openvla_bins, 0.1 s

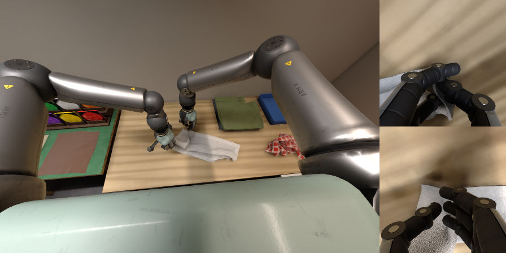R -8 -10 759, 1 52 85, 98 15 -10, 1, tips 0 -11 143, 23 5 147, 0 8 147, -23 5 146. L -120 96 670, 0 52 85, -79 -52 32, 0, tips 0 0 141, 23 12 140, 0 -15 150, -23 7 141. Base. Head -5 58. Camera 1483, 0 -53 -85

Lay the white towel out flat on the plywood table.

125 130 130 128 124 119 81 128 125 128 128 133 128 128 131 127 128 132 128 128 128 128 128 128 128 0 128 128 128 128 128 128 128 128 128 128 128 128 128 128 128 128 128
